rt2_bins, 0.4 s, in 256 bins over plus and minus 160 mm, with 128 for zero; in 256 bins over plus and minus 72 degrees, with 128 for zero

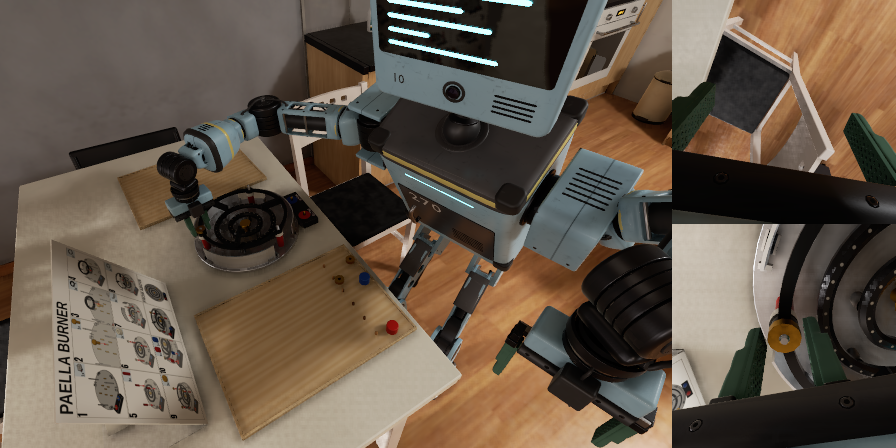R 510 -530 93, 0 1 -100, -100 9 0, 33. L 465 336 354, 0 0 -100, 0 100 0, 110. Base. Camera 762 269 815, -51 -50 -70, -69 72 -1

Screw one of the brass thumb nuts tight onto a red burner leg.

0 128 128 128 128 128 127 255 128 128 128 128 128 128 0 128 128 128
